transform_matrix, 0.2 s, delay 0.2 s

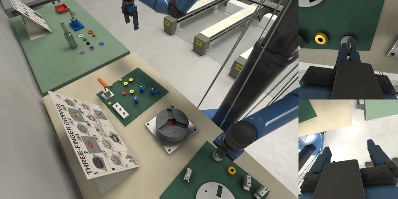R 242 -704 227, 0 0 -100, 0 -100 0, 94. L 357 161 54, -1 0 -100, 0 -100 0, 11. Base. Camera 698 161 763, -31 -49 -82, -81 58 -5
right matrix: 1.000 0.000 0.000 0.242 0.000 -1.000 0.000 -0.704 0.000 0.000 -1.000 0.227; gripper: 0.094
left matrix: 1.000 -0.001 -0.008 0.357 -0.001 -1.000 0.002 0.161 -0.008 -0.002 -1.000 0.054; gripper: 0.011
base: 0.000 0.000 0.000

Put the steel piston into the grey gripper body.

left matrix: 1.000 -0.001 -0.008 0.357 -0.001 -1.000 0.002 0.161 -0.008 -0.002 -1.000 0.061; gripper: 0.008
